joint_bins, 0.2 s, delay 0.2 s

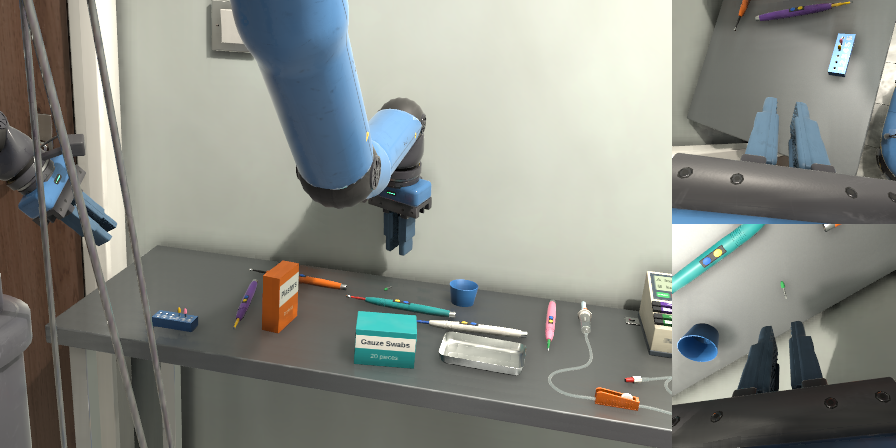R joints 3 34 63 -1 -86 19, 675 -249 84, 19 -3 -98, 37 93 5, 16. L joints 15 -16 125 38 -87 80, 424 166 133, 47 -51 -72, -87 -14 -47, 16. Torso joints 738. Camera -554 -448 533, 92 23 -32, 26 -96 5

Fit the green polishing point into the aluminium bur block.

128 129 124 127 130 126 44 128 128 128 128 128 128 43 128
